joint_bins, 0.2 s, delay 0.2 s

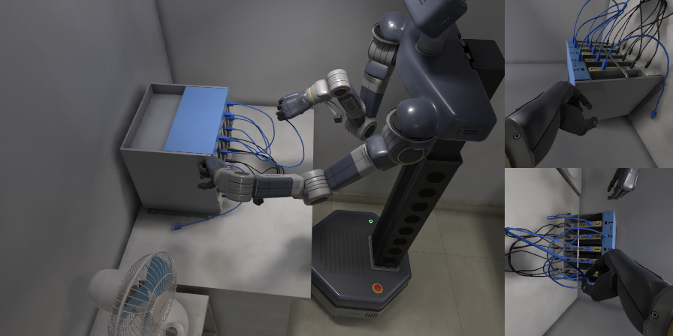R joints -57 18 15 129 -36 -97 -35, 411 -72 302, 44 -48 -76, 74 67 1, 2, tips 14 35 124, 17 59 126, 6 45 63, -10 43 56, -22 41 51. L joints 7 49 24 76 38 -99 -117, 637 249 311, 72 -4 -69, 0 100 -5, 9, tips 15 -30 124, 15 -64 125, 7 -43 74, -10 -40 66, -22 -39 59. Torso joints 631. Base. Camera 391 948 1234, 8 -63 -77, -99 -11 -2

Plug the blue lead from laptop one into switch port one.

136 148 126 108 150 134 107 0 128 128 128 128 128 128 128 128 128 128 128 128 128 128 128 128 128 128 128 128 128 128 23 128 128 128 128 128 128 128 128 128 128 128 128 128 128 128 128 128 128 128
